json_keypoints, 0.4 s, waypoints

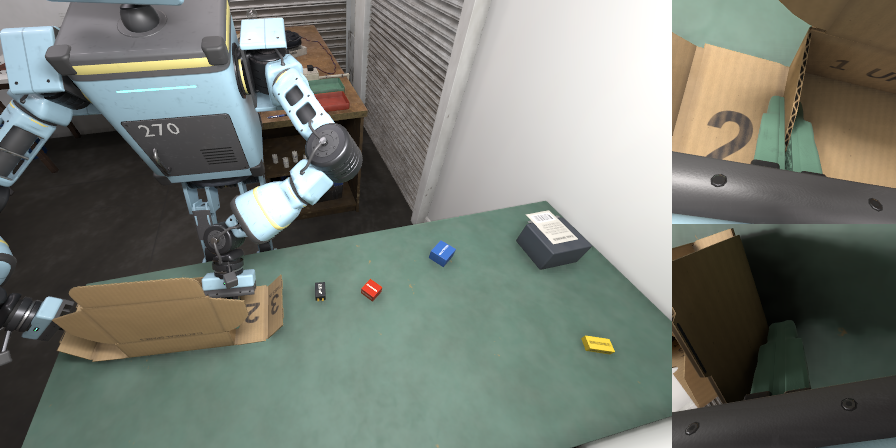R 490 -214 24, -1 67 -74, 0 -74 -67, 0. L 519 99 22, 61 -6 -79, 1 -100 8, 2. Base. Camera 867 304 701, -68 9 -73, 14 99 -1
{"right": {"points": [490.8, -293.9, 113.1, 489.9, -206.2, 30.6, 489.9, -221.1, 17.2]}, "left": {"points": [446.1, 106.1, 116.9, 519.6, 88.5, 23.0, 519.3, 110.5, 21.3]}, "base": [0.0, 0.0, 0.000]}

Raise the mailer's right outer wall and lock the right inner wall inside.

{"right": {"points": [491.6, -280.0, 137.1, 491.3, -168.0, 81.1, 491.4, -216.9, 28.9]}, "left": {"points": [444.6, 99.9, 101.9, 519.2, 90.2, 7.9, 518.9, 110.2, 7.8]}, "base": [0.0, -0.1, 0.000]}
